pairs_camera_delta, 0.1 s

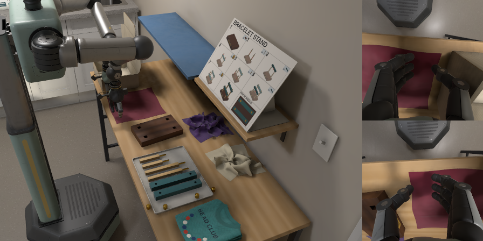R -331 -47 1773, -2 79 61, -41 -56 72, 38, tips 0 -29 145, 23 27 147, 0 27 147, -23 27 147. L -403 -161 1918, -3 79 62, -38 -58 72, 37, tips 0 28 145, 23 -26 147, 0 -26 147, -23 -26 147. Base. Camera 1113, 3 -79 -61

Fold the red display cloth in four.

R: position x=-2 y=+7 z=+6 rotation rx=+0.1 ry=+0.0 rz=+0.0 grip=+1 thumb thumb_x=+0 thumb_y=+0 thumb_z=+0 index index_x=+0 index_y=+0 index_z=+0 middle middle_x=+0 middle_y=+0 middle_z=+0 ring ring_x=+0 ring_y=+0 ring_z=+0 | L: position x=-1 y=+7 z=+6 grip=+1 thumb thumb_x=+0 thumb_y=+0 thumb_z=+0 index index_x=+0 index_y=+0 index_z=+0 middle middle_x=+0 middle_y=+0 middle_z=+0 ring ring_x=+0 ring_y=+0 ring_z=+0 | base forward=+0 left=+0 turn_left=+0.0
